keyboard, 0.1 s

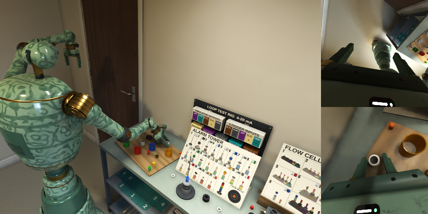R 92 905 1152, 66 75 -9, -13 -1 -99, 43. L -649 436 1467, 0 100 0, 92 0 -40, 110. Base. Camera 943, 2 46 89, 100 -4 0

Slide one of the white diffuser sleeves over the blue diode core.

R> d1 f2
